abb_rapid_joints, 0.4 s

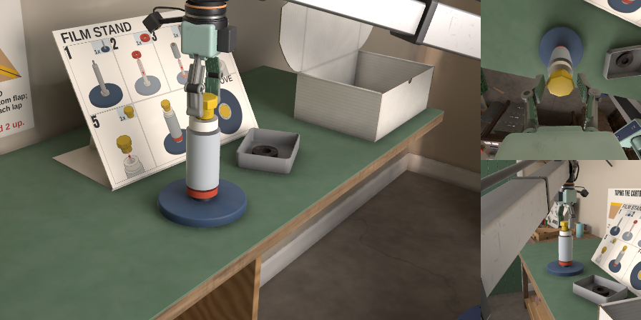R joints 32 105 269 270 0 -105 -138, 870 -506 192, 0 0 -100, -96 -29 0, 58. Torso joints 567. Camera 1571 82 522, -73 -53 -43, -60 80 4
MoveAbsJ [31.7,105.3,269.2,269.7,0.2,-105.2,-138.4], vmax, fine, tool0;
g_MoveTo 58.2;
Set_torso [566.9];

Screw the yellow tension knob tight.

MoveAbsJ [31.7,105.2,269.1,269.6,0.2,-105.1,-146.9], vmax, fine, tool0;
g_MoveTo 36.7;
